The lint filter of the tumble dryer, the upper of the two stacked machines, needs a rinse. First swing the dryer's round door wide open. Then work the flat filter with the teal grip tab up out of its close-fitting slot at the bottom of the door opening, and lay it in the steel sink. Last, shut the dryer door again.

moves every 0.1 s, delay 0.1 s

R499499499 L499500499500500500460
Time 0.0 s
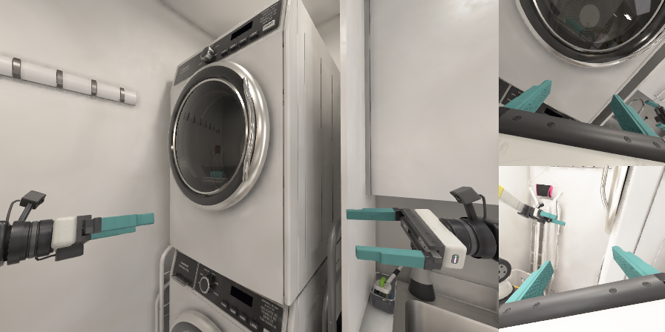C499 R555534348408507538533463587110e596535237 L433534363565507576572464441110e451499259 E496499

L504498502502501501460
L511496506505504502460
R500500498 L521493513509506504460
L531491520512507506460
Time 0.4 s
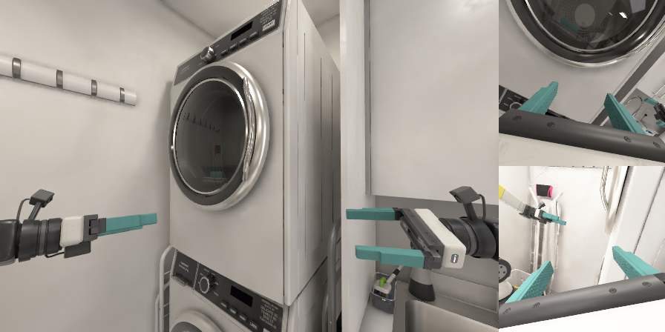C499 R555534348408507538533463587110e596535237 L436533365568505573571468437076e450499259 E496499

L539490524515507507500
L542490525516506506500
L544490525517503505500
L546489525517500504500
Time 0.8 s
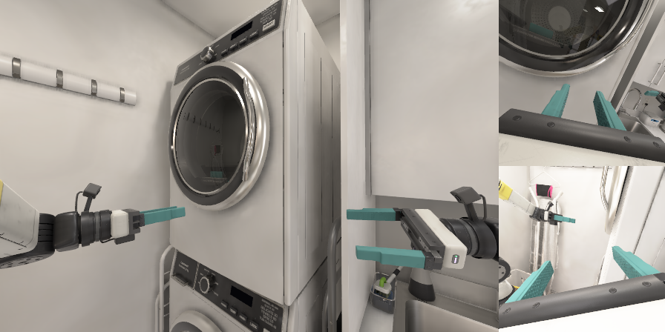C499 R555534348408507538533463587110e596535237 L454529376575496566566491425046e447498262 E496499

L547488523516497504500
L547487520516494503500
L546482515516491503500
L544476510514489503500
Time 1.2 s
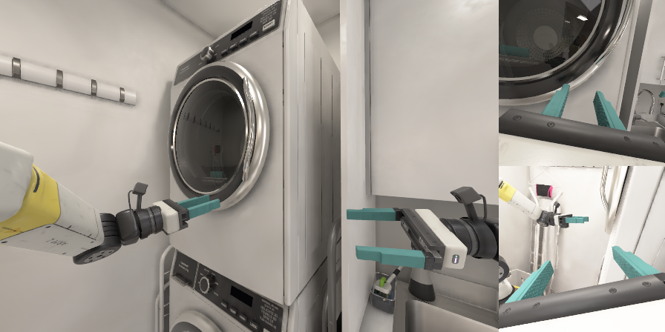C499 R555534348408507538533463587110e596535237 L475524386572484568570513429046e446498263 E496499

L538469500511489504500
L529463488509489504500e518509461
L518458478506491504500
L507456471502494503500
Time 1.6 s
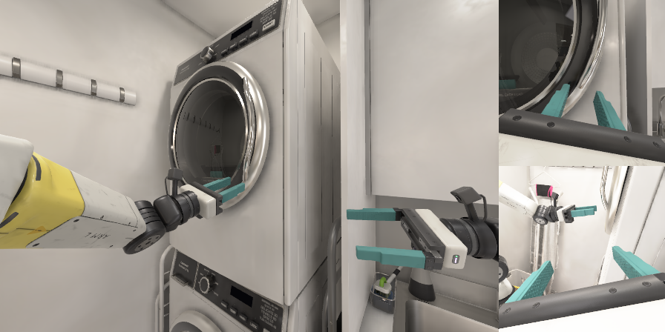C499 R555534348408507538533463587110e596535237 L490509385562476575578528444046e451500252 E496499

L500461471500496503500
L496471477499498502500
L496483486
L496493494
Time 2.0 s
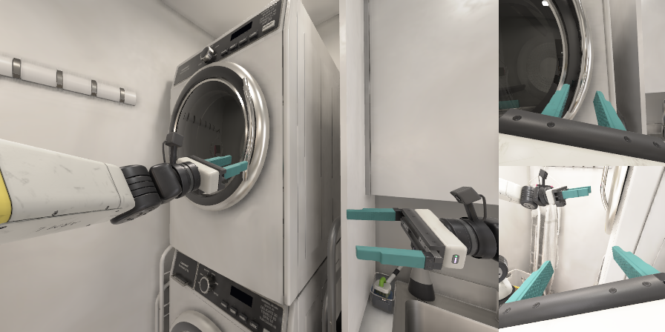C499 R555534348408507538533463587110e596535237 L491495375559479578580531448046e455507235 E496499

L498499498500500500500
L499500499
L499500499500500500496
L502498502
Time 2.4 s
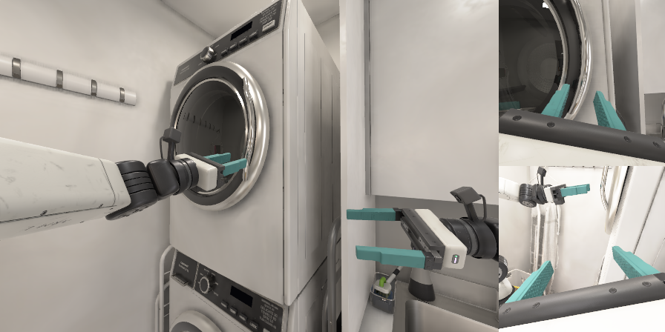C499 R555534348408507538533463587110e596535237 L491494374559479578580531448046e455508233 E496499

L506496507
L510494514
L515491520
L515491521
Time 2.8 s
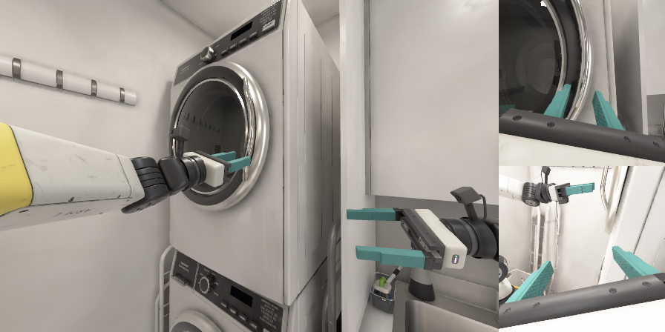C499 R555534348408507538533463587110e596535237 L494492379559479578580531448042e455506237 E496499

L513493518
L510495513
L507496509
L503498504
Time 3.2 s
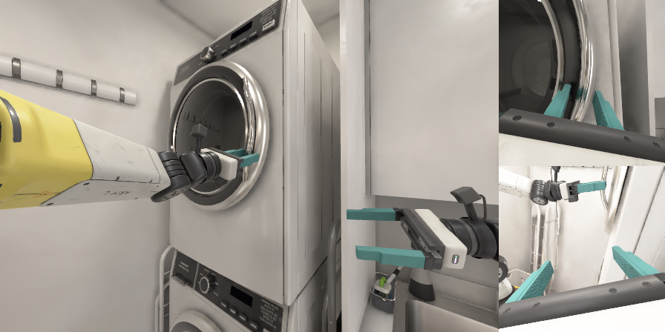C499 R555534348408507538533463587110e596535237 L501489387559479578580531448042e453502246 E496499

L500499500
hold
L498499498500500500460
L498499498500500500460
L498499498500500500460
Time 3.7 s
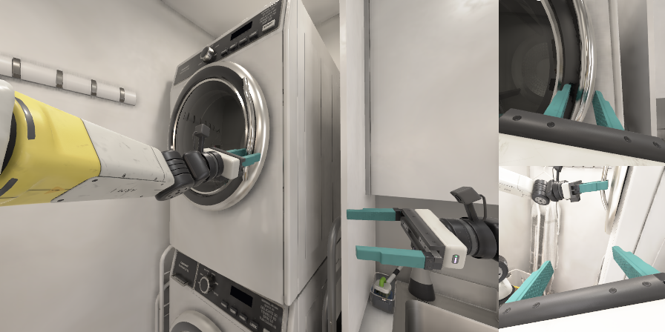C499 R555534348408507538533463587110e596535237 L501489388559479578580531448042e453502247 E496499

hold
L499499498500500500475
hold
L498499497
L495499494501502500500
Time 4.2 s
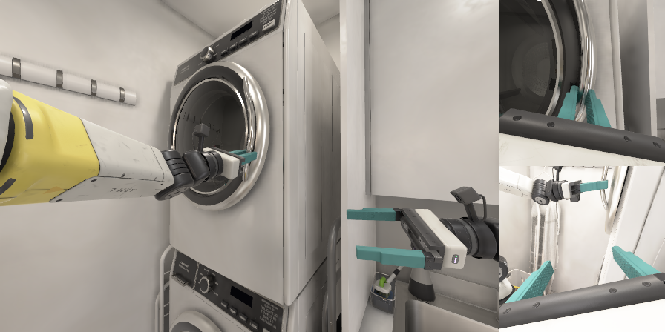C499 R555534348408507538533463587110e596535237 L501489388559479578580531448018e453502247 E496499

L489499488501503500500
R498499498 L478499477501504499500
L466499467502503499500
L459499463503501498500
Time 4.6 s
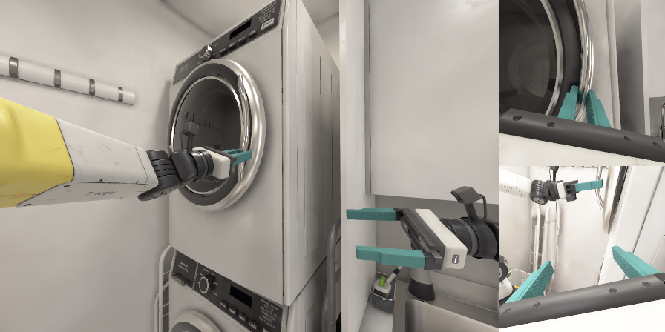C499 R555534347408507538533463587110e595535236 L495489381563479575577530444018e452503244 E496499

L460499467503499498500
L459499469503498497500e507513475
L456499469504497497500
L454499471503497497500
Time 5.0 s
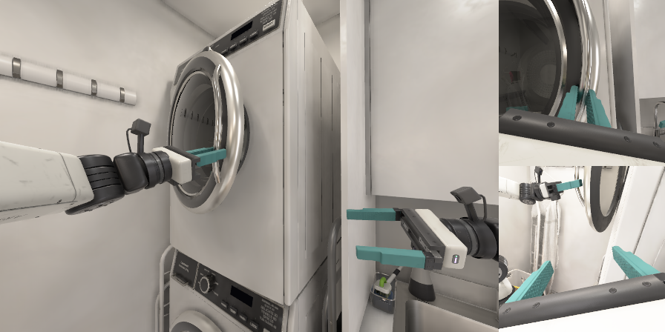C499 R555534348408507538533463587110e596535237 L478489368562474574578529445018e453508233 E496499

R496499500500501500494 L453499472503497497500
R487499503501503499500 L452499474503497496500
R475499508502505498500 L451499476503498496500
R462497514503507497500 L450499477503498496500e498502498
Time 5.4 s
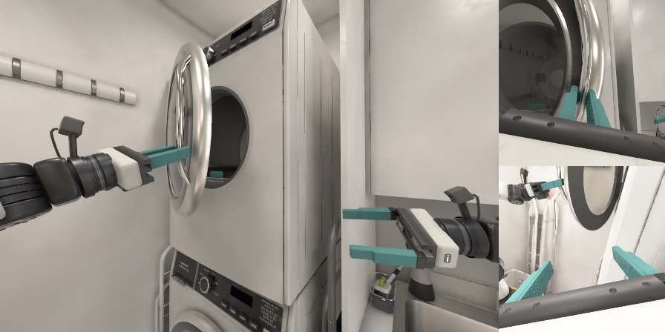C499 R551534349409507541535462586106e595534236 L458489357560469574580527447018e453512226 E496499

R453496518503510497500 L449499479503497496500
R450494519503511497500 L448499481502497496500
R450492519502512497500e484491495 L447499483502497496500
R450490519501512498500 L447499486502497496500
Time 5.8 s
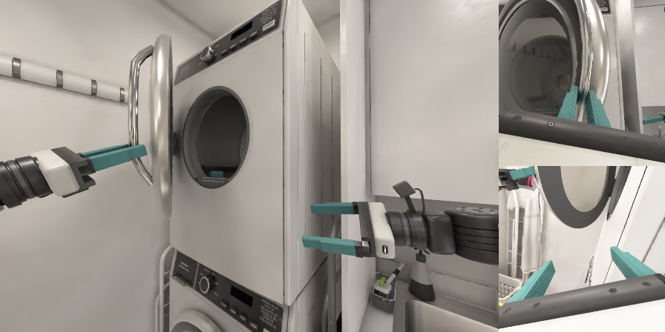C499 R531532358416510553545457578104e587529234 L436489349557464574582525449018e450512227 E496499

R451488519501512499500 L447499488502497496500
R452487520501513500500 L447499491502497496500
R453485521501513500500 L447499493502497496500
R454483521500513500500 L446498495504498495500
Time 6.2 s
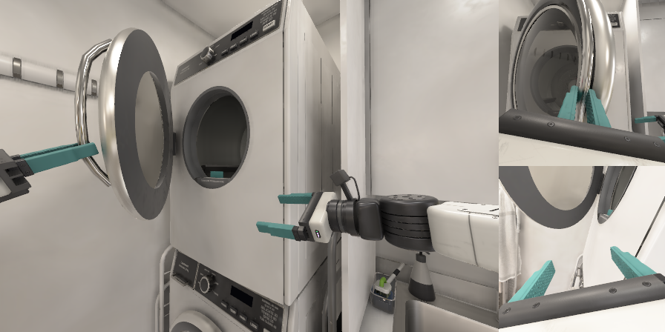C499 R510527367428511568558455569104e581524235 L413488345554460574584521450018e442509234 E496499

R454480522500514501500 L446498497505498493500
R456479523500515503500 L445498499506498493500e476491539
R459480523499515504500 L448498501506498493500
R465481521499513504500 L455498502506498494500
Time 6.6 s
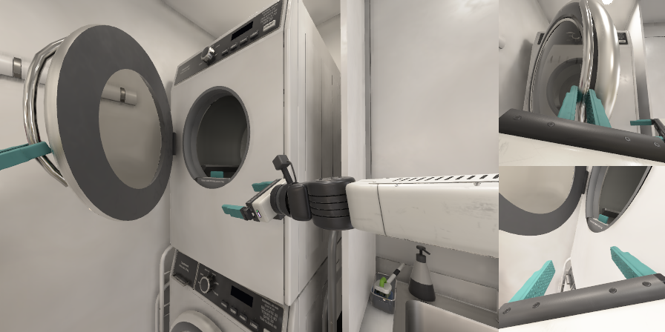C499 R491520378443511582572457555104e575514245 L390488344550450571586516451018e431505249 E496499

R471482518500512504500 L461497502505498495500e471507511
R474482519501513504500 L462497503505498495500e460520484
R472482523501515505500 L455497505506498494500e448532475
R471482528501516507500 L449497508507498493500
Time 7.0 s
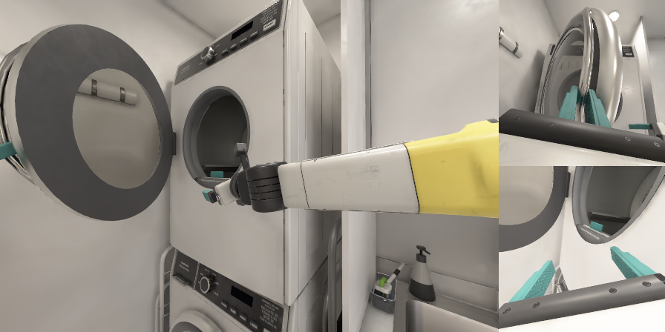C499 R477512388460509591584462540104e567505260 L372488346545443568587513452018e417508254 E496499

R474484530502517508500 L446496510507497492500
R479486530503518508500 L448496512507497493500
R483488529503517508500 L450496514506498493500e457532515
R485490528504517508500 L451496516506498493500e461532521
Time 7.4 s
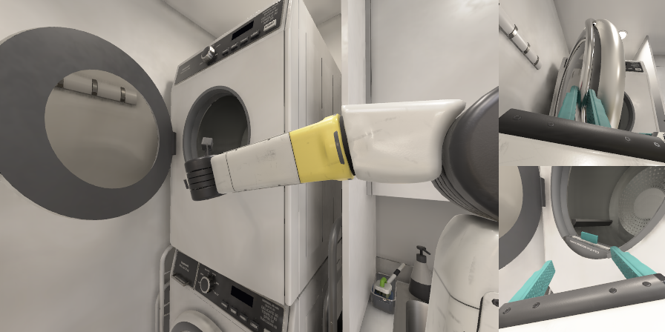C499 R466506402484504599595472516104e550498280 L350488352539434564588507454018e395524253 E496499

R487492528505517508500 L452496518506498493500e462534527
R489494528505517508500 L452496519506499493500e464535533
R491496527506516508500 L454496521506500494500e467537540
R492498526506516508500 L456496521506500494500e471538547
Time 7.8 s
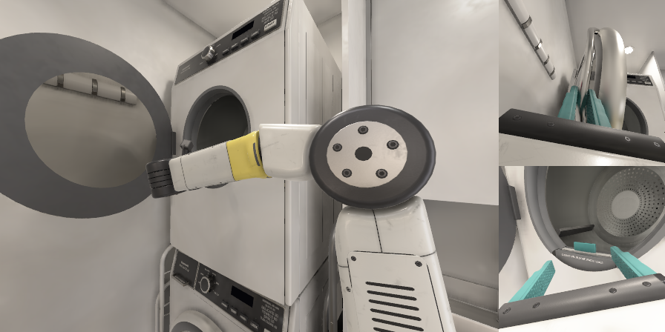C499 R460504414510497599598484490104e532498301 L329488361533426559588502453018e378538264 E496499

R493498526507516508500 L460496521506500494500e477537551
R494499523507515507500 L465496519506500495500e483535554
R496500517505512505500 L474496514505499496500
R498500511504508504500 L484496507503499497500
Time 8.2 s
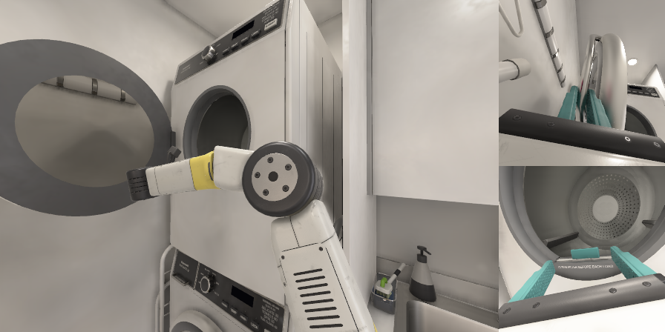C499 R456504425533491594594496467104e514505317 L313487371529421554587498451018e368554287 E496499

R501499504503504502500 L493497501
hold
hold
hold
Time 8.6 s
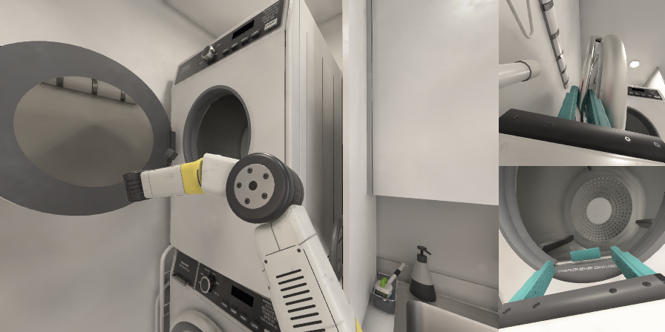C499 R456504428538489592592500461104e507508322 L310487373528421554587498451018e367559296 E496499

L500497496
hold
R502498498
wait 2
R506500506500500500494
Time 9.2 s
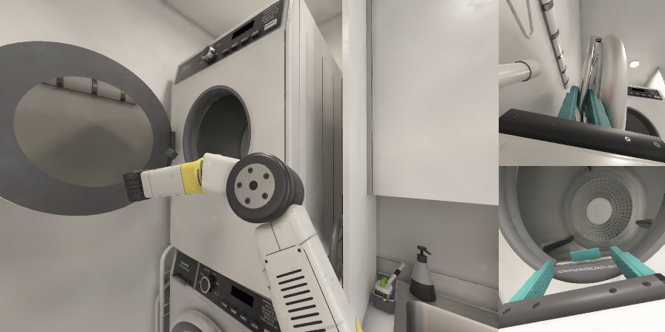C499 R456503428538489592592500462104e507508322 L310487373528421554587498451018e367559296 E496499

R510500515
R514501525
R515501530
R515501530
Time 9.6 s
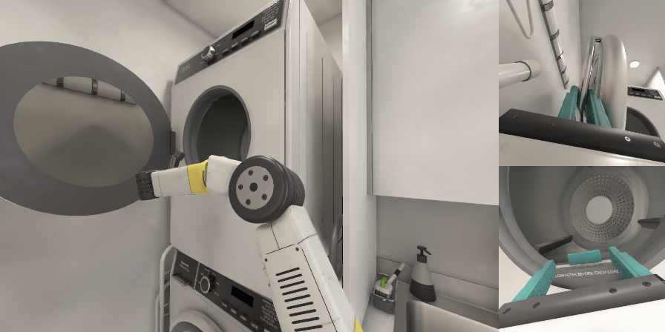C499 R460504436538489592592500461098e508509324 L310487373528420554587498451018e367559296 E496499

R514500526
R512500522
R510500519
R508500515
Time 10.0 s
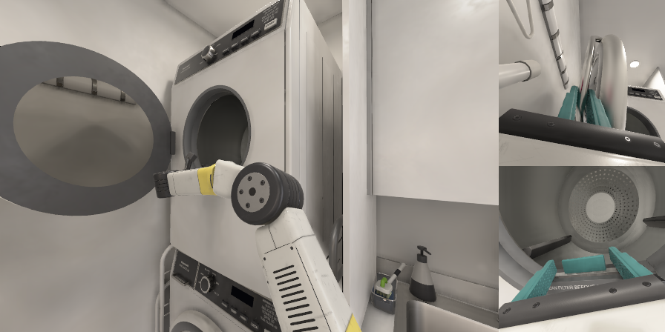C499 R465505448538489592592500461098e508512329 L310487373528420554587498451018e367559296 E496499

R507500510
R504500504
R502499500
hold
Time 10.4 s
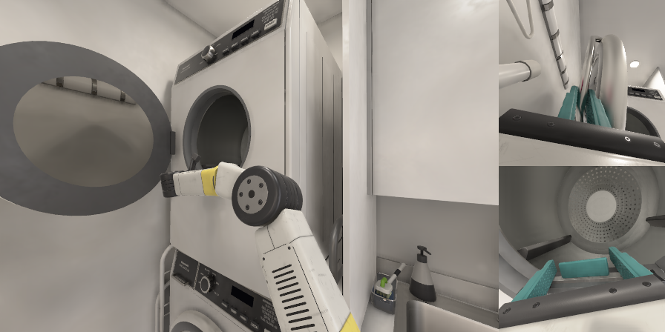C499 R467505452538489592592500462098e508513332 L310487373528420554587498451018e367559296 E496499

R502499498500500500460
R502499498500500500460
R502499499500500500460
hold
R501499498500500501460
R501499498500500501490
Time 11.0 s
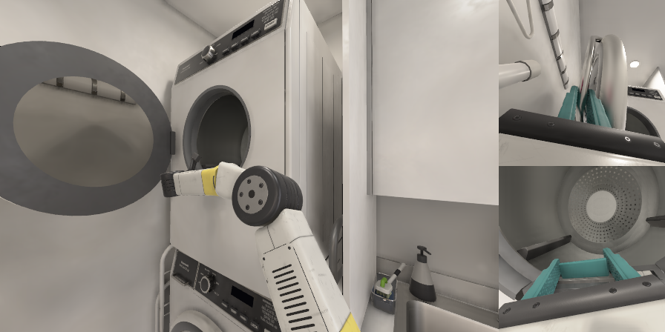C499 R467505452538489592592499462078e508513332 L310487373528420554587498451018e367559296 E496499

R501497498500500500490
R502493498500500500490
R502483498
R501472499
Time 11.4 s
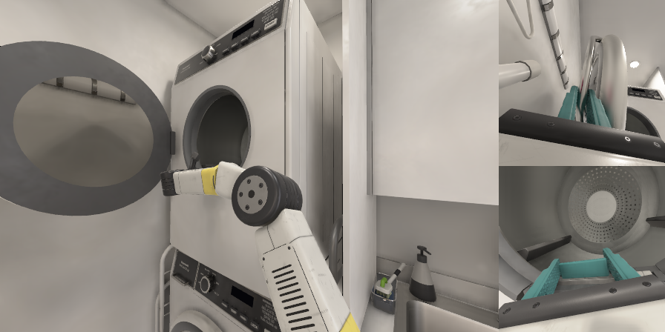C499 R467504452538490592592500462078e508513332 L310487373528420554587498451018e367559296 E496499

R501464499
R501459498 L500497496502499499500
R502457497
R502457498
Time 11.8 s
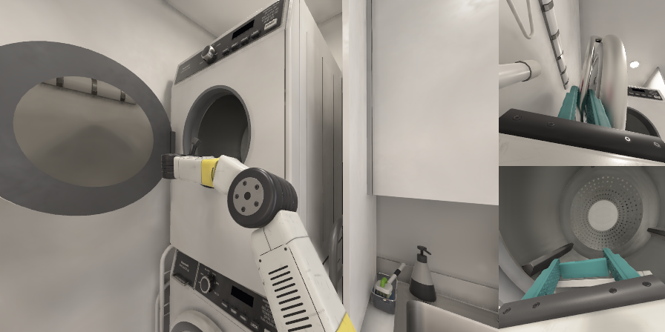C499 R467489452538490592592500461078e506515332 L310487373528420554587498451018e367559296 E496499

R502463499
R501472498
R502482498
hold
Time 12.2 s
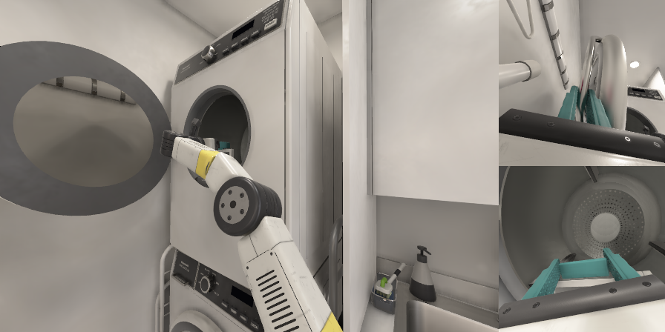C499 R467474452538490592592500462078e499519335 L310487373528420554587498451018e367559295 E496499

hold
hold
hold
hold
R502500497
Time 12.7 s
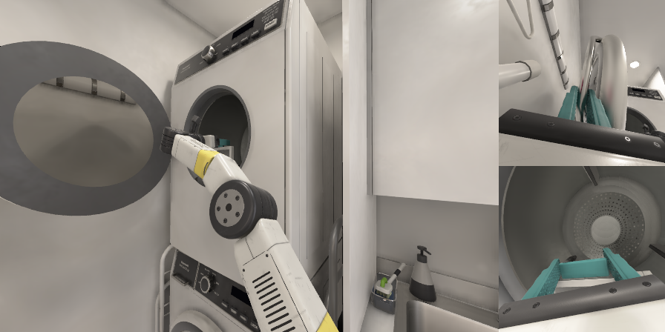C499 R467472452538490592592500462078e498520335 L310487373528420554587498451018e367559295 E496499

hold
hold
hold
E491505
E467519
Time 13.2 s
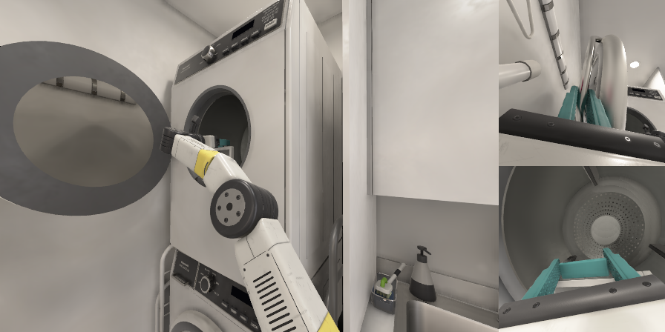C499 R466472452538490592592500462078e498520335 L309487373528420554587498451018e367559295 E496499

E436536
E411550
E405554
E420545
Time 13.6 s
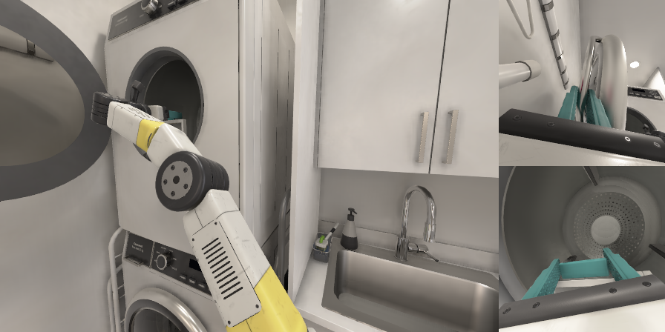C508 R407469434512490599599500488078e469516330 L277484315512420559597498477018e354556257 E481508

hold
hold
hold
hold
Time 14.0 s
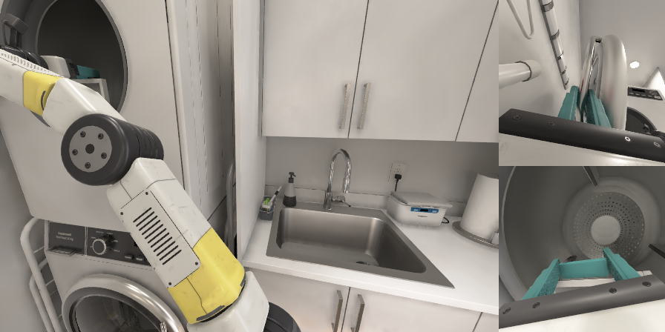C515 R364466409490490599599500510078e447513321 L263481265499420560600498498018e350553224 E468515

hold
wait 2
R502499490
R501500480
R504505470497500500500
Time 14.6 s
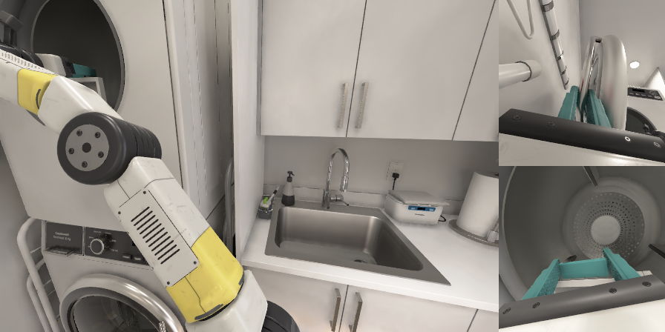C515 R363466407489490599599500511078e447513320 L263481264499420560600498499018e351553223 E468515

R509511465493501499500
R518520464488501498500
R526528467483501497500
R532531469480502497500
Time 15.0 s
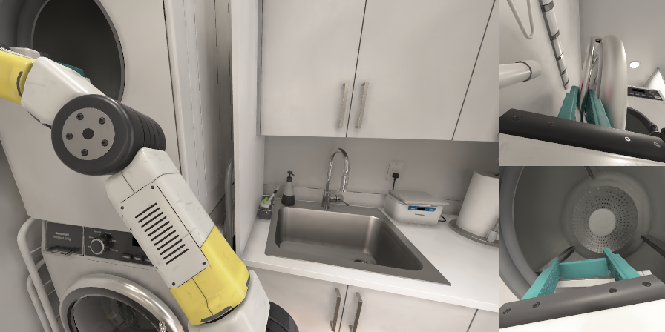C515 R366471393490499599599499510078e454506315 L263481264499420560600498499018e351553224 E468515

R534533470480502497500
R536535471480501497500
R538535472480501497500
R540535473480501497500
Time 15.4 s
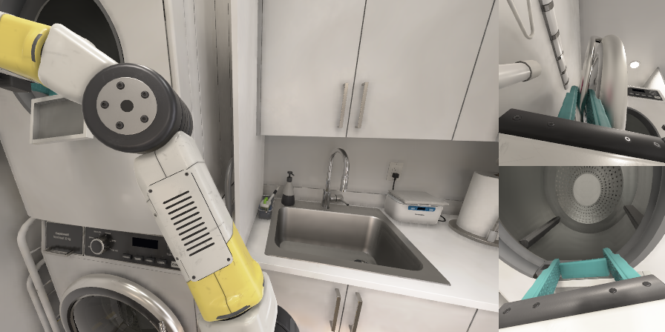C515 R379486380492527596600497509078e467499313 L263481264499420560600498499018e350553224 E468515

R542535475481501497500
R543535478482500497500
R544534481483500498500
R546534485484500498500
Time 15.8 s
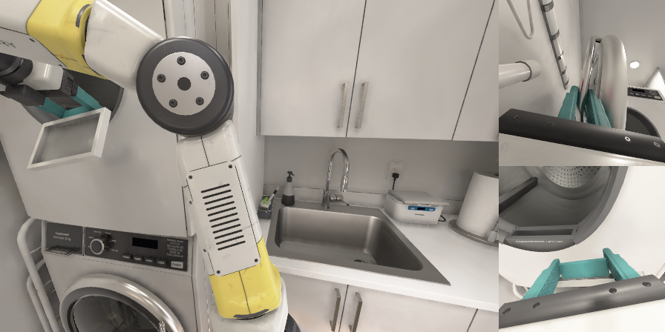C515 R397501369494552585599495510078e485493311 L263481264499420560600498499018e350553224 E468515

R547533487484500498500
R547532490485500498500
R547531493487499499500
R548531496488499499500
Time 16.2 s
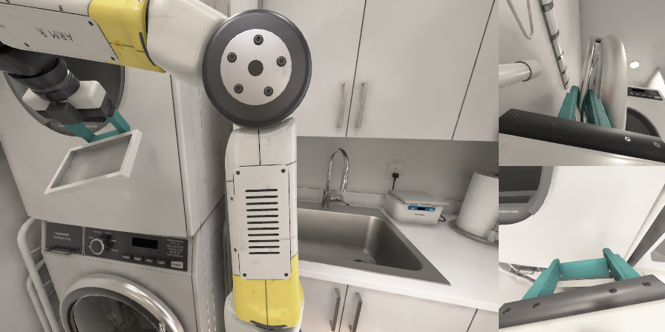C515 R416516363495570571599495511078e504490304 L263481264499420560600498499018e350553224 E468515

R549530498489499499500
R549529502491499499500e536505480
R549528505492499500500
R548528507492499500500
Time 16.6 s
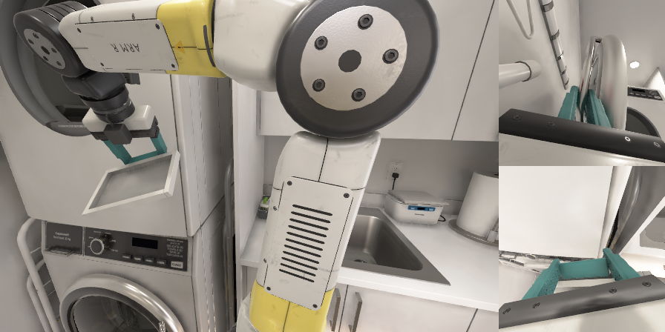C515 R437530363495580559599496514078e522492293 L263481264499420560600498499018e350553224 E468515

R549527509493499500500
R548526511495499500500
R548526513496499501500
R547526514496499501500
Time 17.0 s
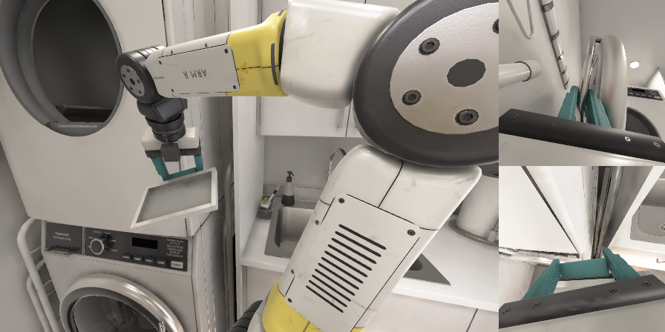C515 R457543367493586551599498516078e535496285 L263481264499420560600498499018e350553224 E468515

R547525516497499501500
R547524518498499501500
R546524519499500501500
R546524520499501501500
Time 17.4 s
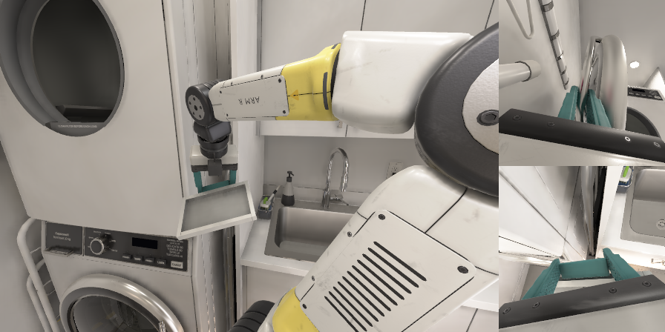C515 R477554374490588547598501518078e545500279 L263481264499420560600498499018e350553224 E468515

R545524521500501501500
R545524522501501502500
R545524523501501502500
R544524524501502502500
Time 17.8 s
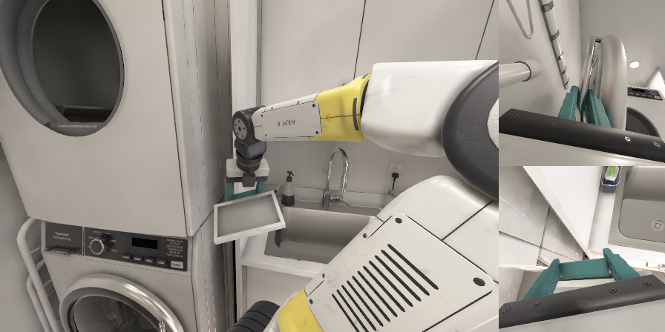C515 R496565383489588546598504517078e550503276 L262481264499420560600498499018e350553224 E468515

R543524524502503503500
R543525525503503503500
R544525525503504503500e512505513
R543526525503505503500e517508516
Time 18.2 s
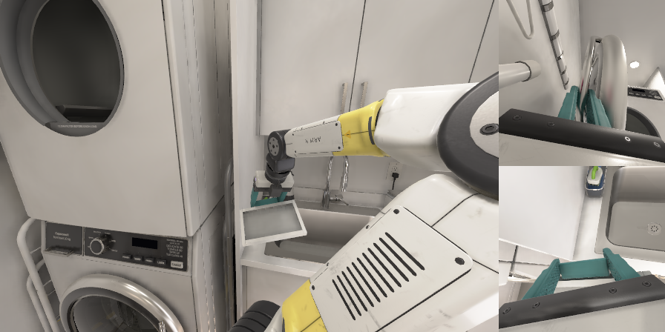C515 R515577394486586549599508514078e553505278 L262481264499420560600498499018e349553224 E468515

R542526526504506504500e513506517
R541528525504508504500e507503518
R541529524504510504500
R540530522504512505500
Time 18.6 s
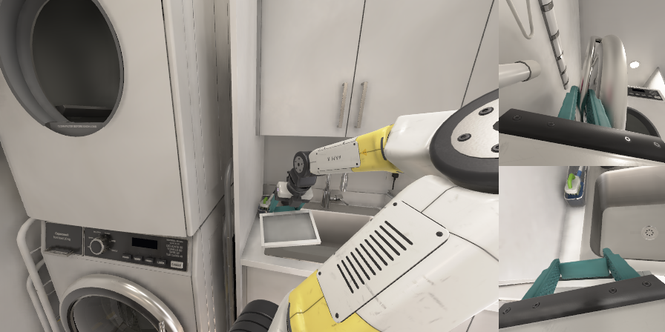C515 R533589405485583554599514506078e559508285 L262481264499420560600498499018e349553224 E468515

R537531520504513506500
R529525515504512505500
R521517510503510504500
R511509504
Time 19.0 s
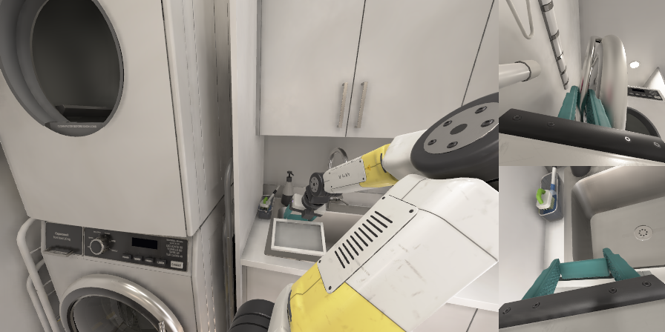C515 R548602413488579561597522490078e562510293 L262481264499420560600498499018e349553224 E468515

hold
hold
hold
R501499500
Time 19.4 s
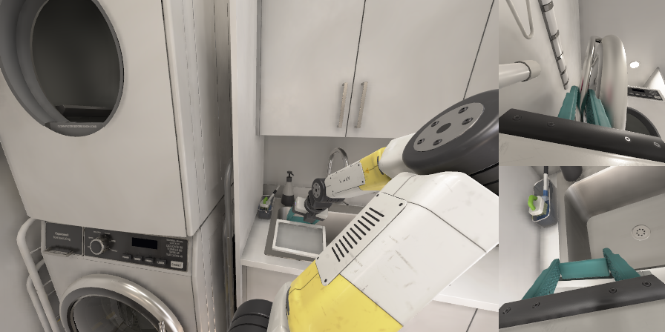C515 R551605414490578562596523486078e562509295 L262481264499420560600498499018e349553224 E468515

hold
R503501503
R505504508499500501500
R509509517497500501500
R514515528496501501500
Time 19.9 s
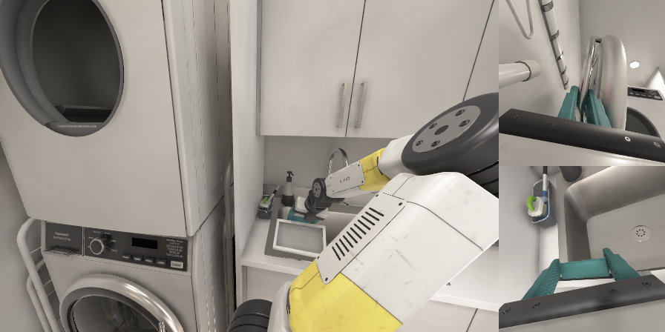C515 R552606416490578562596524486078e563511297 L262481264499420560600498499018e349553224 E468515

R518518537495501502500
R520520540494500502500e519529545
R521522541494500501500
R521521542495500501500
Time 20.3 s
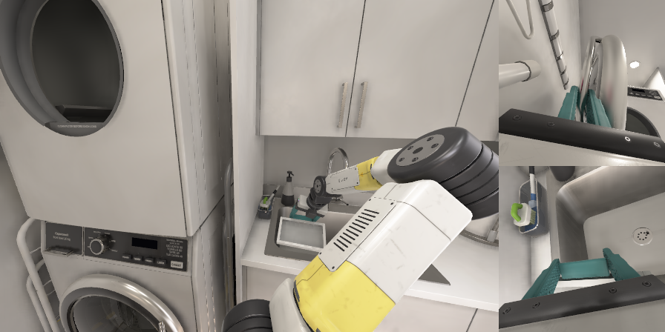C515 R559614431487582555595526484078e572521313 L262481264499420560600498499018e349553224 E468515

R521521542495501501500
R521522542494501501500
R519526537495500501500
R515532528497500501500e501537535
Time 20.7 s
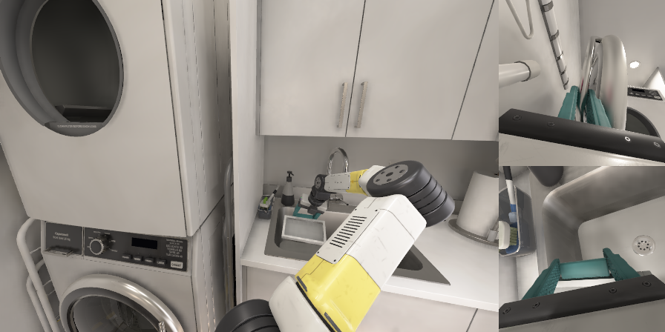C515 R568625452485587547595526481078e578544338 L262481264499420560600498499018e349553224 E468515

R511539517498501501500e500531526
R507545508e502529518
R505549503e505528512
R503551500e505529510
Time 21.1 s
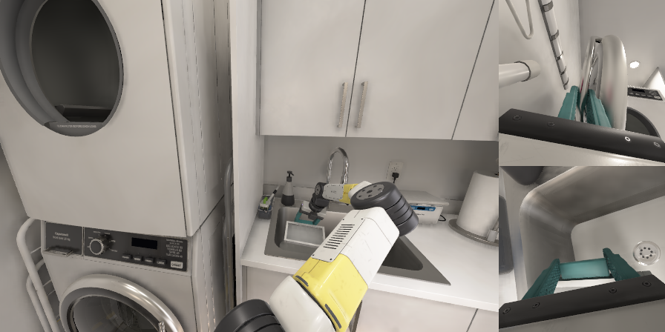C515 R572641459484588544594527480078e579554345 L263481264499420560600498499018e349553223 E468515

R503552499e504530510
R503552500e502532511
R503551500e501533511
R503550499
